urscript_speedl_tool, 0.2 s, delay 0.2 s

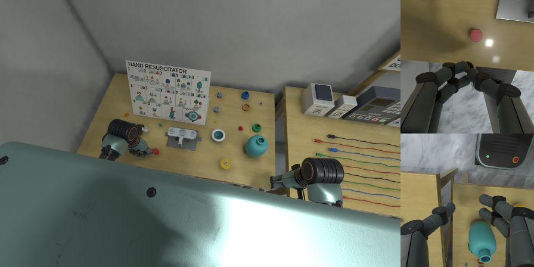R 312 688 101, 0 100 0, -100 0 4, 35, tips 0 -27 146, 12 25 146, -12 25 146. L -257 757 250, 0 100 0, 99 0 -12, 0, tips 0 8 145, 12 -8 147, -12 -2 145. Base. Camera 1605, 0 91 42, 100 0 0

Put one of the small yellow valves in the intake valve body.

speedl(in_tool([0.000, 0.002, -0.001, 0.00, 0.00, 0.00]), a=5) # right
rq_move(184) # right
set_thumb([0.000, 0.000, 0.000]) # right
set_index([0.000, 0.000, 0.000]) # right
set_middle([0.000, 0.000, 0.000]) # right
speedl(in_tool([0.000, -0.002, 0.000, 0.00, 0.00, 0.00]), a=5) # left
rq_move(255) # left
set_thumb([0.000, 0.000, 0.000]) # left
set_index([0.000, 0.000, 0.000]) # left
set_middle([0.000, 0.000, 0.000]) # left
set_base([0.024, 0.137, -0.57])
